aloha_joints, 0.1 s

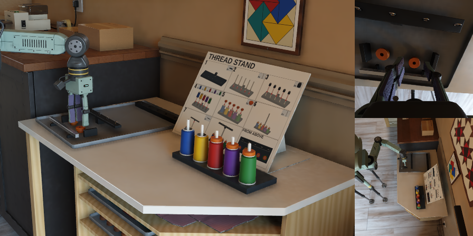R joints -81 89 94 124 93 88 137, 604 129 50, 0 0 -100, -1 -100 0, 48. Torso joints 602. Base. Camera -231 -1182 538, 67 68 -30, 72 -69 2
[-1.410, 1.556, 1.633, 2.166, 1.621, 1.529, 2.396, 0.40, 0.602, 0.000, 0.000, 0.000]

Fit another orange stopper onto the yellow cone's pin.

[-1.406, 1.547, 1.652, 2.164, 1.640, 1.518, 2.394, 0.40, 0.602, 0.000, 0.000, 0.000]
